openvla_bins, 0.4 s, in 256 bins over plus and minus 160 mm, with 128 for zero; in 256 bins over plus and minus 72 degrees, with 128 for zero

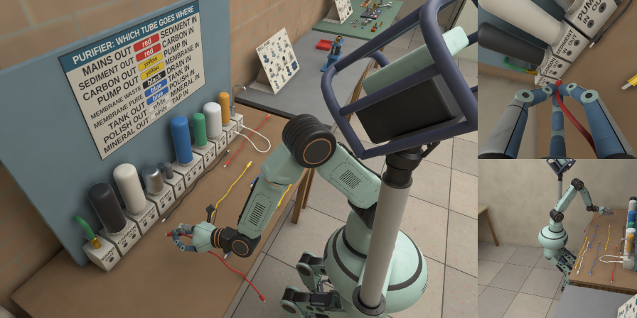R -203 249 965, -89 6 46, 33 78 53, 1, tips 0 -9 148, 7 5 146, -5 4 146. Base. Camera 1766, 0 -73 -68

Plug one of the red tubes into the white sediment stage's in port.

84 131 181 136 131 148 10 128 128 128 128 128 128 128 128 128 128 128 128
